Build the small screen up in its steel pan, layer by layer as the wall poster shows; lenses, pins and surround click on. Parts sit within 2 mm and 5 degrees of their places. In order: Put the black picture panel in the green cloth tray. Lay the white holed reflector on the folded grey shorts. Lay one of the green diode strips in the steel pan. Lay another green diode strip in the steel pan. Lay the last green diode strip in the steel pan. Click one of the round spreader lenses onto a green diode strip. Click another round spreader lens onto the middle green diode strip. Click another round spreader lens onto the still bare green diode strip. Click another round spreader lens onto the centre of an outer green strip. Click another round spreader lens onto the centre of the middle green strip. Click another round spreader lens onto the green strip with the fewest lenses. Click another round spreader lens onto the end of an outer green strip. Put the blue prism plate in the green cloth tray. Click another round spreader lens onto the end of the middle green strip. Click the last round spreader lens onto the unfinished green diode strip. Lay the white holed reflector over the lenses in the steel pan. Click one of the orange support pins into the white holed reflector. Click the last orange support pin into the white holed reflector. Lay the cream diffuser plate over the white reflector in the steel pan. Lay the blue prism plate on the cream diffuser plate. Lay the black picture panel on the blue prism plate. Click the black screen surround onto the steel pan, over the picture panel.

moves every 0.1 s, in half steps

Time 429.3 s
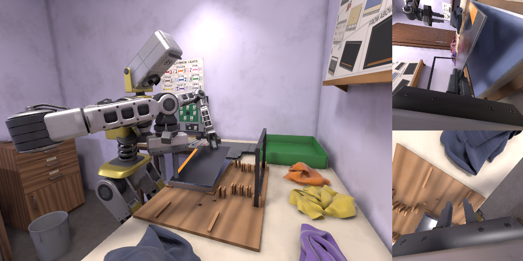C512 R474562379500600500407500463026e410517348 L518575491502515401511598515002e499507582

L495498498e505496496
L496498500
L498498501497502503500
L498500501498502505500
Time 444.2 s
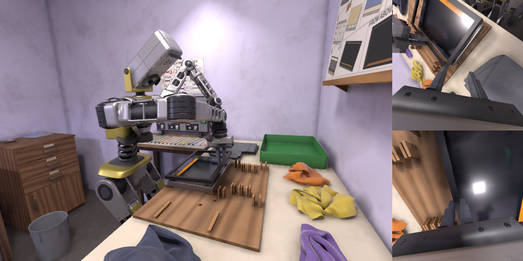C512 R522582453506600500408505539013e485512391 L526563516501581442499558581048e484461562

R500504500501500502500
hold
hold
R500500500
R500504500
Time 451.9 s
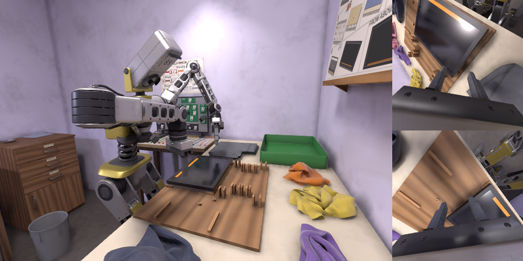C512 R477572410501600500440500580050e437506351 L523570510497581441504559581050e490464560

R470470446 L519462540e472484510
R480480463 L513474525e483490505
R490492482 L507490512e493496503
R498498495
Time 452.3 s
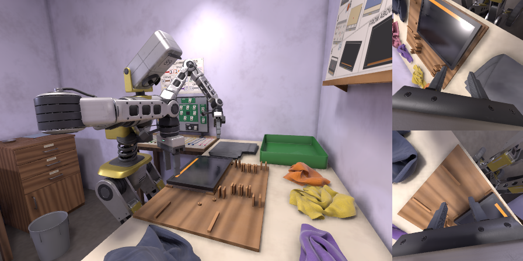C512 R473567402500600500440500580050e424508348 L526564516497581441504559581050e486462561

L500500500
hold
hold
hold
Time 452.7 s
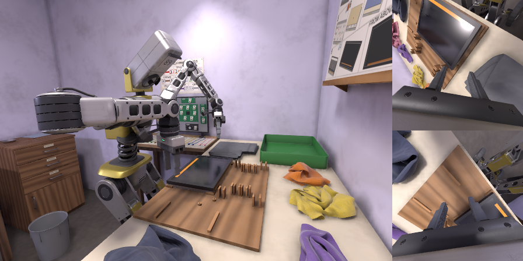C512 R473567402500600500440500580050e424508348 L526564516497581441504559581050e486462561

hold
hold
hold
hold
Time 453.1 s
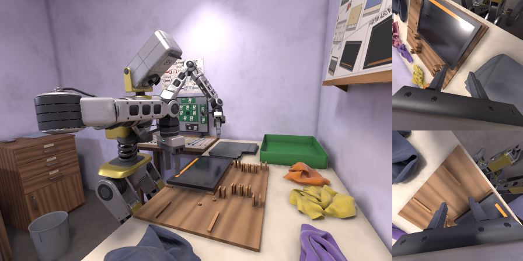C512 R473567402500600500440500580050e424508348 L526564516497581441504559581050e486462561

done
